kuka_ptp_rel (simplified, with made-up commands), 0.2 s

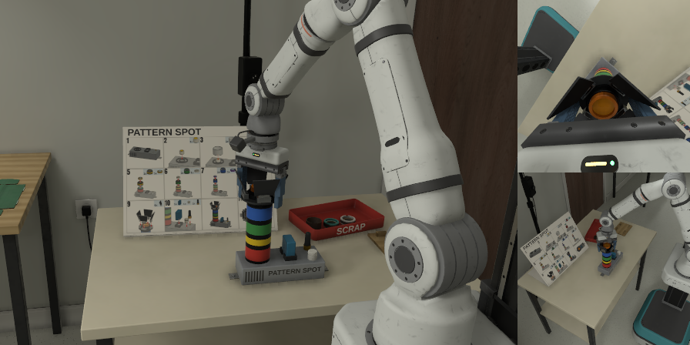R joints 73 24 110 0 46 63, 208 -470 201, 1 -1 -100, 70 -71 1, 85. Torso joints 531. Base. Camera 478 619 666, -22 -91 -34, -97 22 4

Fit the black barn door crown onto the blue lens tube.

PTP_REL {A1 -0.01, A2 0.01, A3 0.04, A4 -0.03, A5 -0.13, A6 0.02}
GRIP(98.1)
